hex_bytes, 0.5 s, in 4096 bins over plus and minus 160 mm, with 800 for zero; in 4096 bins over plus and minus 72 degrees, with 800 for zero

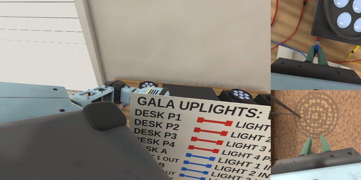R 560 381 -427, 32 95 6, 17 0 -99, 30. L 169 497 252, 0 99 12, 100 0 -1, 14. Base. Head 52 40. Camera 578, 0 64 77, 100 0 0

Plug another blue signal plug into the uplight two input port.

800800800800800800BA78379E692B7F98C47F0FF5800800800800800
